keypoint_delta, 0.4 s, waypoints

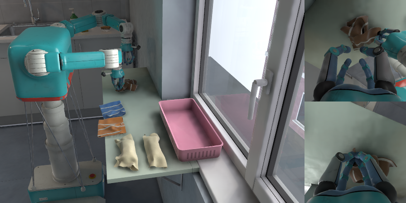R -217 731 1568, 0 100 -1, 29 0 96, 3, tips 0 -9 124, 7 0 125, 0 7 121, -8 0 124. L -171 610 1688, -4 100 -9, 35 -7 -94, 34, tips 0 24 123, 23 0 123, 0 -23 123, -23 0 123. Base. Camera 768, 0 47 88, 100 1 0

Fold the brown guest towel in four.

R502466495500499504498499496t500528478i460500462m500469471r539500464 L500500501502499494499501503t500500500i500500500m500500500r500500500 B500500500
